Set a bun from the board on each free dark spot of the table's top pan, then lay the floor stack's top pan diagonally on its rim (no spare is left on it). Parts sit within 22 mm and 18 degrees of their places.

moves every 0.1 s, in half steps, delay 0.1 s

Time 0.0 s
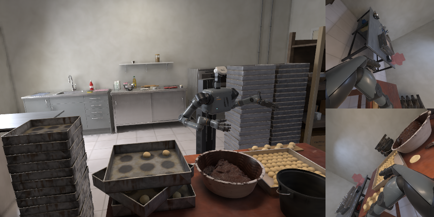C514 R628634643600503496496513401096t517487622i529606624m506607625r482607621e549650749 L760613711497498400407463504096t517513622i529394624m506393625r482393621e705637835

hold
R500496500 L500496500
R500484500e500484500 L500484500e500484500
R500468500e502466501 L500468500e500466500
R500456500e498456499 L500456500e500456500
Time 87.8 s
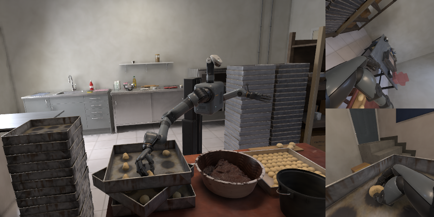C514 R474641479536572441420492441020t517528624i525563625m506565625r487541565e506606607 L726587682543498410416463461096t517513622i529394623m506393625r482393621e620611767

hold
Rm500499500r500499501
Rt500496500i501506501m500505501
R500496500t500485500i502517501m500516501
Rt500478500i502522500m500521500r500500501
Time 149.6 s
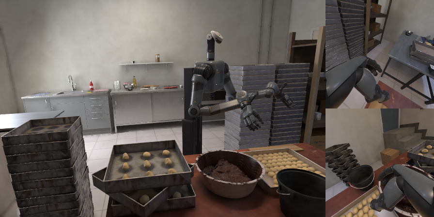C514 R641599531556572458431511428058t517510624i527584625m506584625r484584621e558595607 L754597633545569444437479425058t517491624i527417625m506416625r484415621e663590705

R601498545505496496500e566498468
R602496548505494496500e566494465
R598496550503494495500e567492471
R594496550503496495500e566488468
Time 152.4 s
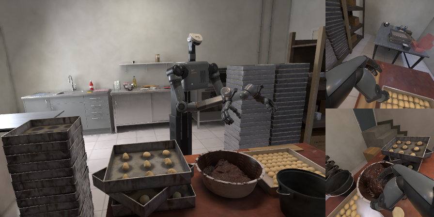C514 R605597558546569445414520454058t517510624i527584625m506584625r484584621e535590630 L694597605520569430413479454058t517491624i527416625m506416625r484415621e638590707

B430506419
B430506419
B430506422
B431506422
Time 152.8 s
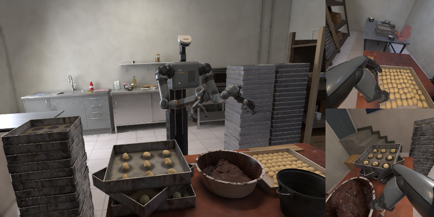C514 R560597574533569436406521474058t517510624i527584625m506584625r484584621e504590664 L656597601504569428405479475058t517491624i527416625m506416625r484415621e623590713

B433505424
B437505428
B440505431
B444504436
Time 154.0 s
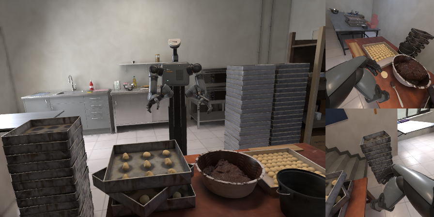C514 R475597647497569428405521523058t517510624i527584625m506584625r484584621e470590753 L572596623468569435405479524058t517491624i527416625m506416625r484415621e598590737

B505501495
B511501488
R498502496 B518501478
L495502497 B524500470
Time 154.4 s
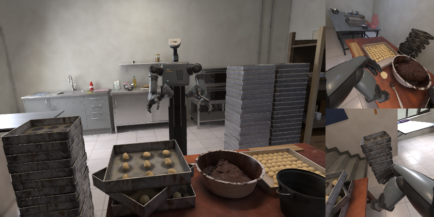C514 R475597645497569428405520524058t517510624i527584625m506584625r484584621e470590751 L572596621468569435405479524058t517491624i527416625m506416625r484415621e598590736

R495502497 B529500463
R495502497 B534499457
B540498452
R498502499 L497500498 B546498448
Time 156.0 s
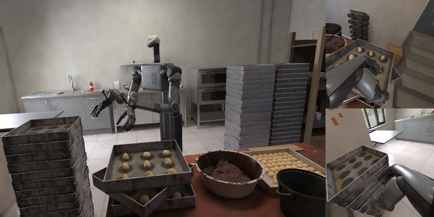C514 R357597625454569444438520576058t517510624i527584625m506584625r484584621e420590714 L421597548435569467439479576058t517491624i527416625m506416625r484415621e515590627

B570495439
B570495440
B566495442
B564495443
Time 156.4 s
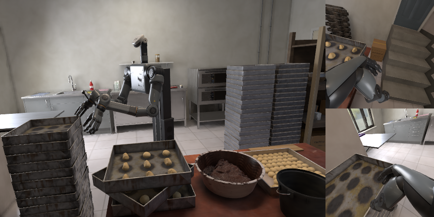C514 R321597633445569454454520586058t517510624i527584625m506584625r484584621e399590708 L368597545430569480455479587058t517491624i527416625m506416625r484415621e475590605

B561496447
B557496450
R502498501 B553496454
B548497460
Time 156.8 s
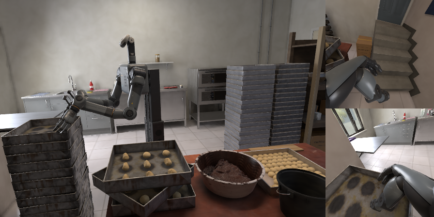C514 R291597647437569464469520593058t517510624i527584625m506584625r484584621e380590707 L322597552428569493470479593058t517491624i527416625m506416625r484415621e437590592

B543498467
R504498500 L504498500 B538498471
B533498474
B527499480
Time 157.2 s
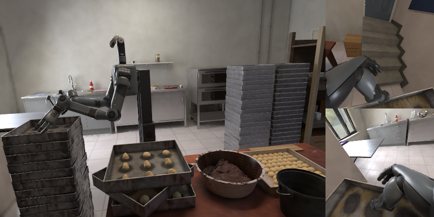C514 R273597658434569471479520596058t517510624i527584625m506584625r484584621e367590708 L294597560428569500480479596058t517491624i527416625m506416625r484415621e409590587

L503498499500498500500 B521499488
R504498498 B516499492
B509499496
L505498499
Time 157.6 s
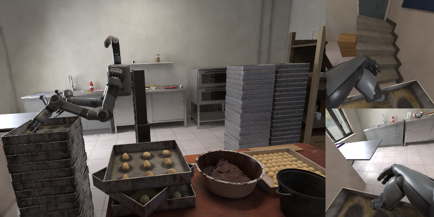C514 R263597664432569475485521597058t517510624i527584625m506584625r484584621e360590709 L278597565428569504485479597058t517491624i527416625m506416625r484415621e394590586

hold
hold
hold
hold
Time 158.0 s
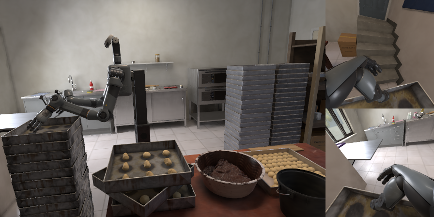C514 R263597663432569475485520597058t517510624i527584625m506584625r484584621e359590709 L279596564428569504485479597058t517491624i527416625m506416625r484415621e394590585

hold
hold
hold
hold
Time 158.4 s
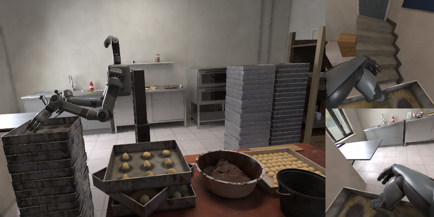C514 R263597664432569475485520597058t517510624i527584625m506584625r484584621e359590709 L278597565428569504485479597058t517491624i527416625m506416625r484415621e394590585

hold
B500500500
hold
hold
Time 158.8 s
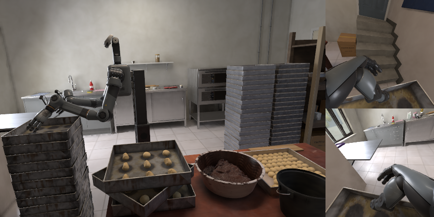C514 R263597664432569475485520597058t517510624i527584625m506584625r484584621e359590709 L278597565428569504485479597058t517491624i527416625m506416625r484415621e394590585

hold
hold
R502530501t500503500i500498500m500497500r500497500 L500530507t500497500i500503500m500503500r500503500
R501560503500498500500t500505500i500495500m500495500r500495500 L502560513500498500500t500495500i500505500m500505500r500505500
R501570503t500505500m500494500r500495500 L503570511t500495500m500505500r500505500
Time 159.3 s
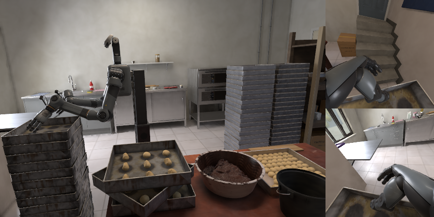C514 R263599664432569475485520597057t517510624i527584625m506583625r484584621e360591709 L278599565428569504485479597057t517490624i527417625m506417625r484416621e394591586

R502562501t500504500i500495500m500494500r500495500 L503564507t500496500i500505500m500505500r500505500
R502554501498500499500t500504500i500495500m500494500r500495500 L502556504t500496500i500505500m500505500r500505500e512502500
R501540498t500504500i499495500m500494500r500495500 L502544501t500496500i500505500m500505500r500505500e508500495
R501522498t500504500i499494500m500494500r500495500 L501522498t500496500i500505500m500505500r500505500
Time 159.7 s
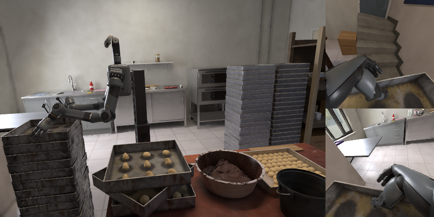C514 R263613664433569474484521597044t517516624i526577625m506576625r485577621e363592711 L279613567428569503485479597045t517485624i526424625m506424625r485423621e398592588

Rt500504500i499494500m500494500r500495500 L501506498t500496500i500505500m500505500r500505500
Rt500504500i499494500m500494500r500495500 Lt500496500i500505500m500505500r500505500
Rt500504500i499494500m500494500r500495500 Lt500495500i500505500m500505500r500505500
Rt500504500i499494500m500494500r500495500 Lt500495500i500505500m500505500r500505500
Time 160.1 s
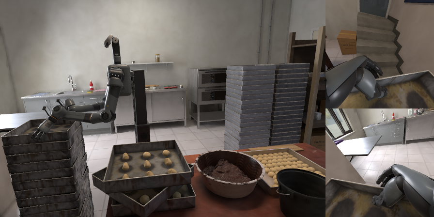C514 R263616664433569474484521597032t517520624i526570625m506568625r485571621e364592711 L279616567428569503485479597033t517480624i526430625m506430625r485429621e398592587

Rt500505500i499494500m500494500r500495500 Lt500495500i500505500m500505500r500505500
Rt500505500i499494500m500494500r500495500 L500500500t500495500i499505500m500505500r500505500
Rt500505500i499494500m500494500r500495500 Lt500495500i499505500m500505500r500505500
Rt500505500i499493500m500493500r500495500 Lt500495500i499506500m500505500r500505500
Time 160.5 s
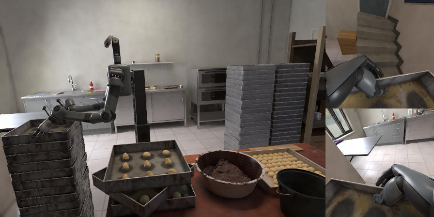C514 R263616664433569474484521597019t517526624i525562625m506560625r486565621e364592711 L279616567428569503485479597021t517474624i525436625m506436625r486435621e398592587

Rt500505500i499493499m500493499r500495500 Lt500495500i499506500m500505500r500505500
Rt500505500i499493499m500498499r500495500 Lt499494500i499506500m500505500r500506500
Rt500505500r500494500 Lt499494500i499506500m500506500r500506500
Rt500506500r500494500 Lt500494500i499506500m500506500r500500499
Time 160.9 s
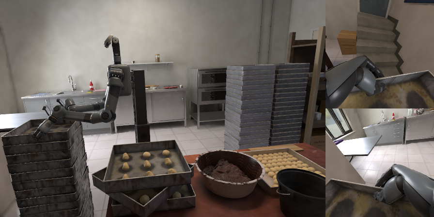C514 R263616664433569474484521597006t517532624i524554625m506555626r486558621e364592711 L279616567428569503485479597008t517468624i524443625m506442625r486441621e398592587

Rt500506500i500500501r500499499 Lt500494499m500500499
Rt500504500i500501500r500500499 Lt500498499i500503499m500502499r500502499
Rt501512496i499493497m500496498r500496498 Lt502487495i499509496m500506497r500501500
Rt503523490i499486493m500492496 Lt503475490i499516493m500511496r500503499
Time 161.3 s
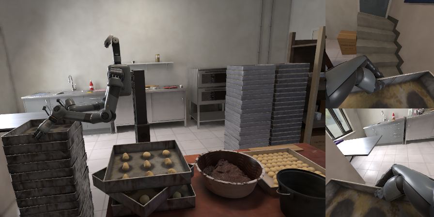C514 R263616664433569474484521597002t517536624i524553625m506556625r486558622e364592711 L279616567428569503485479597001t516463624i524447626m506444625r486442621e398592587

R500500500t504531484i498481491m500489494r501493497 Lt505468484i498519490m500512494r500505498
hold
Rt505530485m500489495 Li498519491m500512494r500504499
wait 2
R500476500e493498503 L502476501
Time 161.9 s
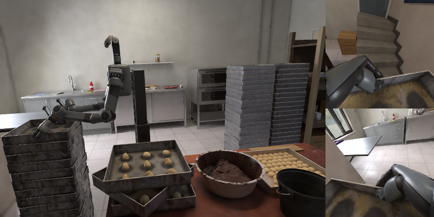C514 R263616664433569474484520597000t516538623i524551624m506554624r487557621e364592711 L279616567428569503485480597000t516461623i524449625m506446625r487443621e398592587

R500452500e488496500 L502452501
R500440500e488496497 L499438502
R504444500 L503444502
R506462501 L505464503t506469485r500505498
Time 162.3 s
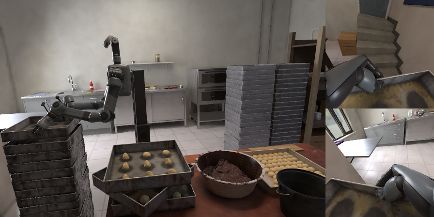C514 R263608664433570474484521597000t516538623i524551624m506554624r487557621e362592711 L279608567428569503484479597000t516461623i524449625m506446625r487443621e397592587

R504484500 L503484502
hold
hold
Rt507531485
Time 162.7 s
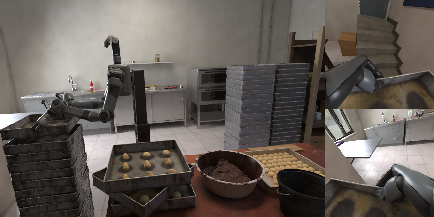C514 R263605664433570474484520597000t516538623i524551624m506554624r487557621e361591711 L279605567428569503484480597000t516461623i524449625m506446625r487443621e396591587

B497500500
B492500501
B485500500
B479500500
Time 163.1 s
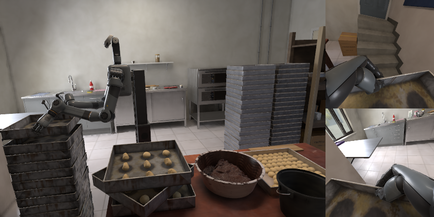C514 R264605664433570474484520597000t516538623i524551624m506554624r487557621e363591711 L281605567428569503484480597000t516461623i524449625m506446625r487443621e398591587

B474500499
B468500499
B463500499
B457500500
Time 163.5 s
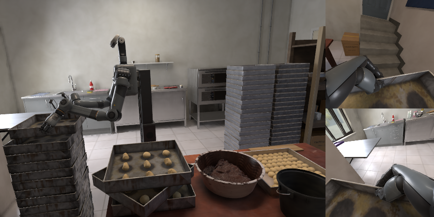C514 R277605666433570474483520596000t516538623i524551624m506554624r487557621e373591713 L294605569428569502483480596000t516461623i524449625m506446625r487443621e409591590

B452500501
B448500501
B444500502
B439500503
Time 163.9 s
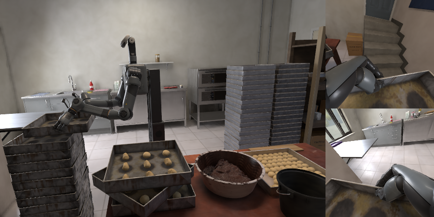C514 R297605671433570473483520596000t516538623i524551624m506554624r487557621e392591718 L314605574428569502483480596000t516461623i524449625m506446625r487443621e429591595

Lt507469485 B436500503
B433500503
B431500504
B429500504
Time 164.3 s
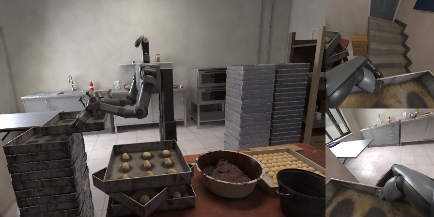C514 R325605677434570473482520596000t516538623i524551624m506554624r487557621e418591725 L343605580428569501482480596000t516461623i524449625m506446625r487443621e456591602

B429500504
B427500504
B425500505
B427500505
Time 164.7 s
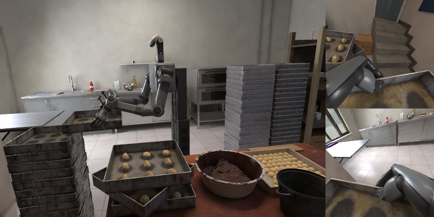C514 R355605683434570472481520596000t516538623i524551624m506554624r487557621e448591732 L374605587428569501481480596000t516461623i524449625m506446625r487443621e487591610

B427500505
B428500504
B429500504
B432500504
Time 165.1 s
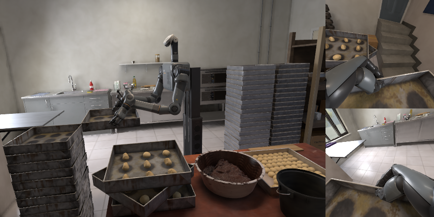C514 R386605690434569471480520596000t516538623i524551624m506554624r487557621e478591740 L406605594428569500480480596000t516461623i524449625m506446625r487443621e519591618

Rt508531484i499483492m500488494r500495498 B433500504
Lr500506497 B437500504
B440500504
B444500504
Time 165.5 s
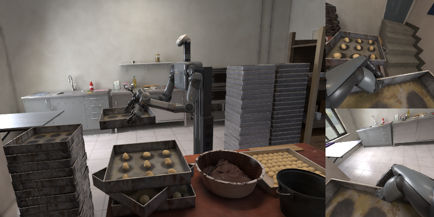C514 R413605697434569471479520596000t517538623i524551624m506554625r487557621e505591748 L435605601428569499479480596000t516461623i524449625m506446625r487443620e547591626

B448500503
B453500503
B457500503
B462500502
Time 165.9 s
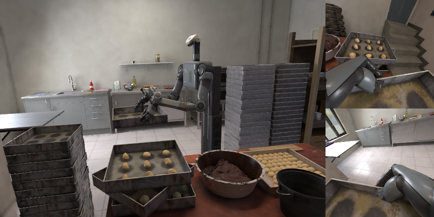C514 R434605702435569470478520595000t517538623i524551624m506554625r487557621e527591754 L456605606428569498478480595000t516461623i524449625m506446625r487443620e570591633

Lt508470485r500505498 B468500502
B474500501
B479500501
B485500501
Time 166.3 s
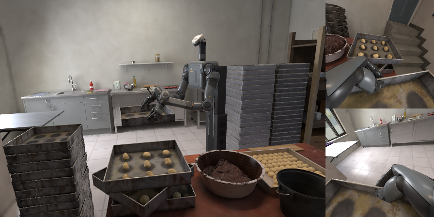C514 R447604705435569470477520595000t517538623i524551624m506554625r487557621e540591758 L470604609428569498478480595000t517462623i524449625m506446625r487443620e584591637

B491500501
B498500501
B506500507
B516500518
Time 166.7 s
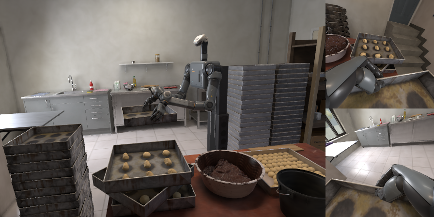C514 R450604706435569469477520595000t517538623i524551624m506554625r487557621e544591760 L473604610428569498478480595000t517462623i524449625m506446625r487443620e588591639

R498498496 L498500499 B526501532
R497500493 L499500495 B535501544
B543502553
R501498494 B551503560
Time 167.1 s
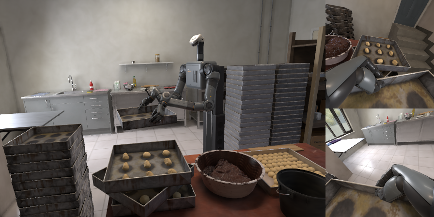C514 R440605686438569463468520592000t517538623i524551624m506554625r487557621e532591751 L473604593428569490468480593000t517462623i524449625m506446625r487443620e585591634

L504498498 B557504568
B561504571
R502496497 B564504574
L503496499502498501500 B566505577
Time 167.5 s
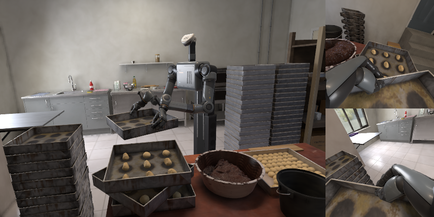C514 R428605648446570452452521585000t517538623i524551624m506554625r487557621e504591726 L477605563431569478452480585000t517462623i524449625m506446625r487443620e581592622

L504496500 B566505580
B565505577
B562504571
B559504567
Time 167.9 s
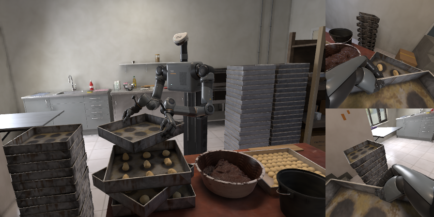C514 R424605590460570440431520569000t517538623i524551624m506554625r487557621e479591690 L493605520440569460431479569000t517462623i524449625m506446625r487443620e577591607

L503494507500500500500 B553504563
B546503554
B538502542
L502490508 B529502532
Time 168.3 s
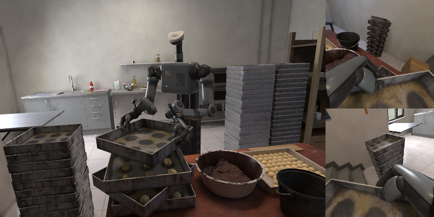C514 R430605550472570434420520556000t517538623i524551624m506554625r487557621e465591657 L511605494448570450419480556000t517462623i524449625m506446625r487443620e578591595

R503492511 B520501523
R502492513 L500490512 B510501510
L498492511
L498492511
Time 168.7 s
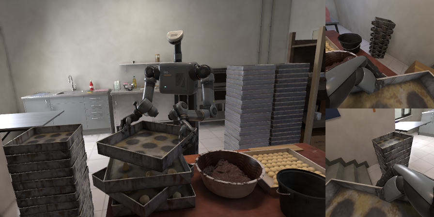C514 R432605538475570433417520551000t517538623i524551624m506554625r487557621e462591643 L516605487451570448416480551000t517462623i524449625m506446625r487443620e578591589

hold
hold
hold
hold
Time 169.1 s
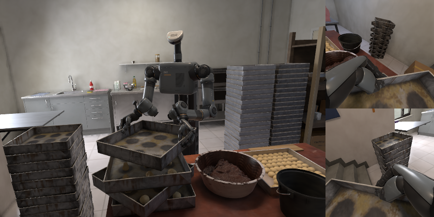C514 R432605539475570433417520551000t517538623i524551624m506554625r487557621e462591644 L516605488451569447417480551000t517462623i524449625m506446625r487443620e578591589

hold
R501494505
hold
R502496504500500500500 L502496504500500500500 B500500500
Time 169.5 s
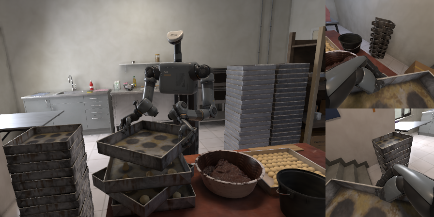C514 R432605539476570432417520551000t517538623i524551624m506554625r487557621e462591644 L517605487451569447416480551000t517462623i524449625m506446625r487443620e578591589

R500500500500504500500 L493500489500504500500
R497508498500510500500 L478506470500508500500
R493520496498512499500 L473520460502512501500
R493534496498512499500 L474534463501512503500i499518491m500513493
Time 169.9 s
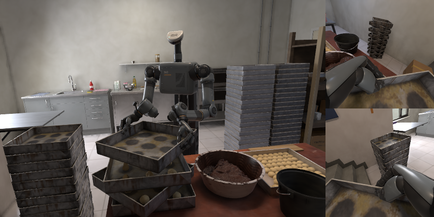C514 R432607539472570434419519555000t517538623i524551624m506554624r487557621e462591643 L513606483449570449419481555000t517462623i524449625m506446625r487443620e577591587

R497538498498510499500 L482538475
R501532503 L494532491500502500500
R501520505i499484492m500488493r500496499 L501520503
hold
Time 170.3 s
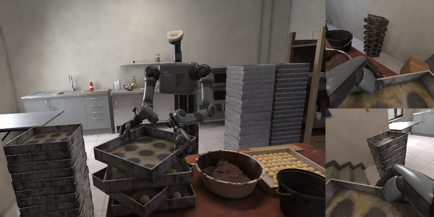C514 R431615538469570435422520559000t517538623i524551624m506554624r487557621e464591641 L509615478447570452421481559000t517462623i524449625m506446625r487444620e574589584

L502498504501500503500
hold
R501496503499500497500 L503496502
hold
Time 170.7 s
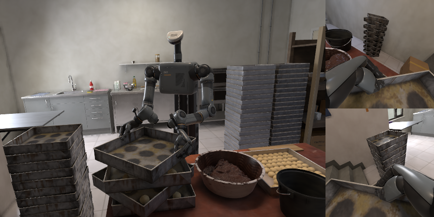C514 R431615538469569435422520559000t517538623i524551624m506554624r487557621e464591642 L509615479446569452422480559000t517462623i524449625m506446625r487444620e574589584

R502496504
R501498503 L502496501
R498498499 L498498499
R497500498 L497500498
